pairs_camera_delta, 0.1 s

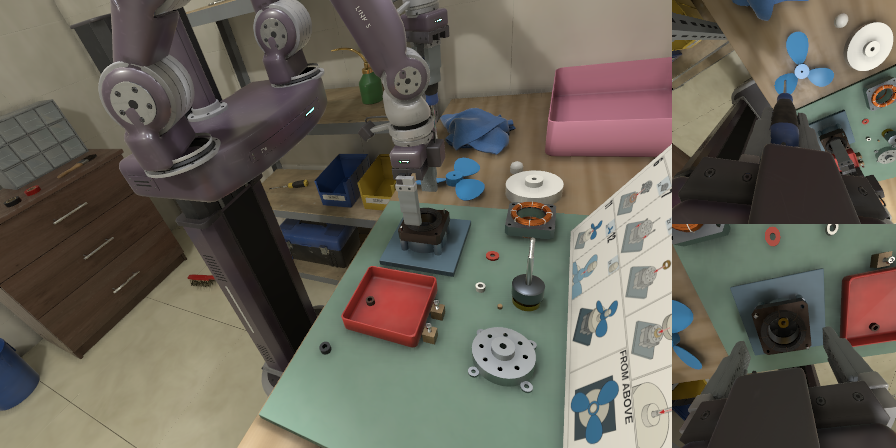R 154 -42 652, 25 78 57, -45 61 -65, 94. L 196 -316 771, 23 79 57, 40 46 -80, 29. Base. Camera 497, -24 -79 -57

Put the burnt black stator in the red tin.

R: position x=+1 y=+0 z=+0 rotation rx=+0.4 ry=-0.2 rz=+0.0 | L: position x=+1 y=+0 z=-1 rotation rx=+0.1 ry=+0.0 rz=+0.0 grip=-29 | base forward=+0 left=+0 turn_left=+0.0
